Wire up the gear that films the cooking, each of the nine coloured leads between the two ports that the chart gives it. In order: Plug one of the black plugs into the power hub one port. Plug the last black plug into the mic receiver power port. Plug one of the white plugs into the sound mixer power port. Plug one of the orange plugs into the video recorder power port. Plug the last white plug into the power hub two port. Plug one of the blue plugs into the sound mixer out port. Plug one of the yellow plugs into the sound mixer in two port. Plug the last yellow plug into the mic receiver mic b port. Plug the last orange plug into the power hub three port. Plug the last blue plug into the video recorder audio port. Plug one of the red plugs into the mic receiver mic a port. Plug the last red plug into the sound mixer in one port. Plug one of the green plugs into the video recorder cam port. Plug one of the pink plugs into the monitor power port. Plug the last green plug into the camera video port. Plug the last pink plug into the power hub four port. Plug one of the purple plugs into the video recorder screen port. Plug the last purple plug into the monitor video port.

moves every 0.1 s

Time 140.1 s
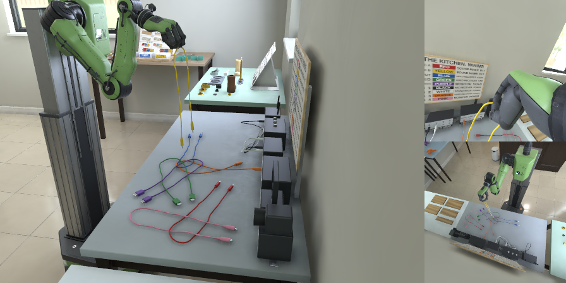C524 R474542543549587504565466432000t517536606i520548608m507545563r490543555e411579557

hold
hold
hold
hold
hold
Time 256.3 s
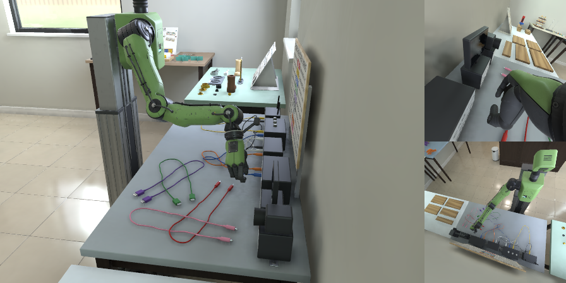C524 R528644498529596503474511404010t517529606i518565608m507543574r490540566e452599552

B515500465
R500501499500501500500 B522499449
R500502498 B527499438
B529498433
B528498434
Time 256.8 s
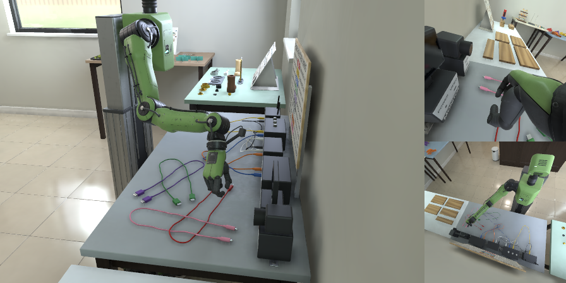C524 R507645474529596496454511412010t517529606i518565608m507543574r490540566e445599543

B525499441
B520499454
B514499469
R500499501
R501498502500499500500
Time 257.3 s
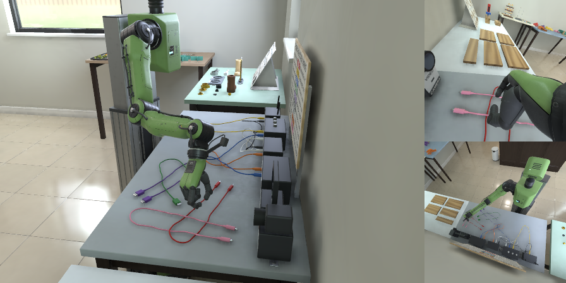C524 R494645462529596493444511418010t517529606i518565608m507543574r490540566e438599537

hold
R500499501500500500500
R500500499
hold
hold
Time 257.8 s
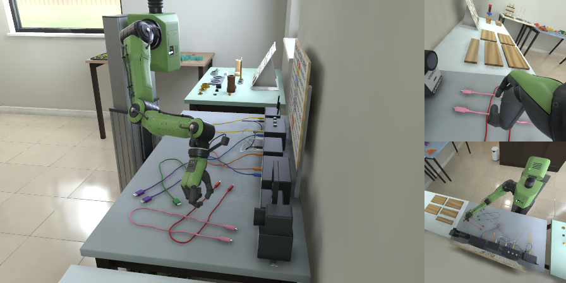C524 R494644463528596494445511417010t517529606i518565608m507543574r490540566e439599537

hold
R494502497498500500500t500501500i500499500
R488505492496499500500t500503499i500497499m500500499r500501499
R479509486494498500500t500501500i499500500m500501500r500500501
R472511481492498500500i500499500r500500501
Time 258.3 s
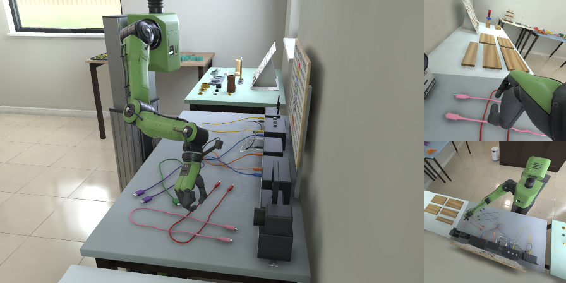C524 R488647458528595488446505416008t517531606i518564608m507543574r490540566e434599537

R464513476490497500500r500500501
R462515474489495499500
R464516476490495499500
R470515481493496498500
R480514487495497498500
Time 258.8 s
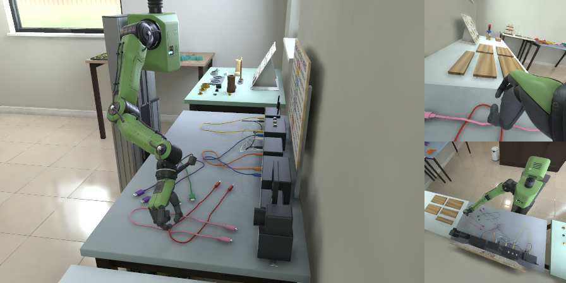C524 R471655446532592475452493412008t517530606i518563608m507544574r490540566e420598536

R488512493
R494507497
R498502499500500500500
hold
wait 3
R501500500
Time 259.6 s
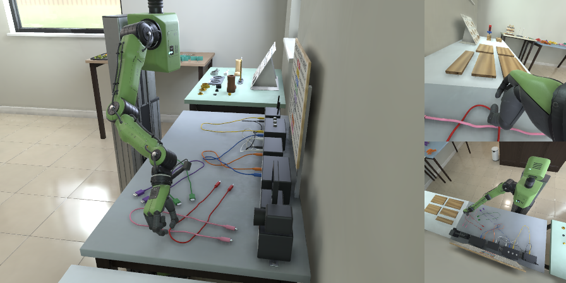C524 R469657445533591475453492412008t517530606i518563608m507544574r490540566e419598536

hold
hold
hold
R504503498501500499500
R508507496
